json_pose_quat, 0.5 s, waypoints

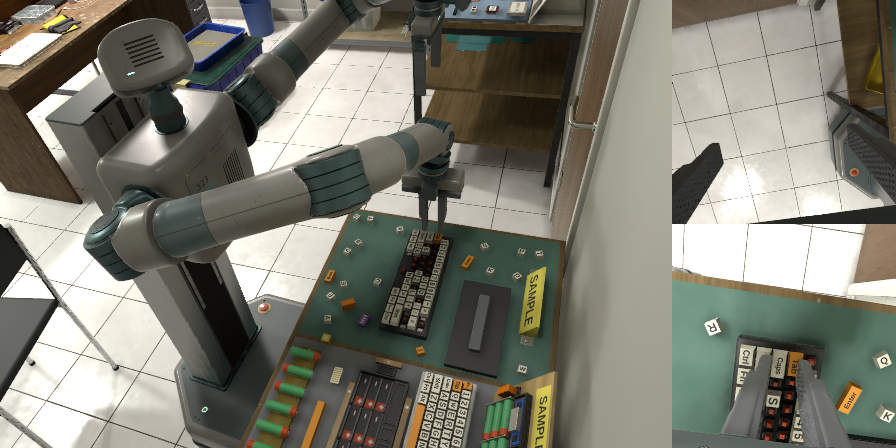R 538 191 63, 0 0 -100, 100 4 0, 26. L 444 506 268, 0 0 -100, 0 -100 0, 128. Base. Camera 768 -665 972, -35 62 -70, 92 38 -13
{"right": {"position": [0.538, 0.191, 0.063], "rotation": [0.001, -0.691, -0.723, -0.001], "gripper": 0.026}, "left": {"position": [0.444, 0.506, 0.268], "rotation": [0.000, -1.000, 0.000, 0.001], "gripper": 0.128}, "base": [0.000, 0.000, 0.000]}

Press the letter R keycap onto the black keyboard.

{"right": {"position": [0.454, 0.214, 0.052], "rotation": [0.033, -0.566, -0.823, -0.014]}, "left": {"position": [0.443, 0.506, 0.268], "rotation": [0.001, -1.000, 0.000, 0.001]}, "base": [-0.001, 0.000, 0.000]}
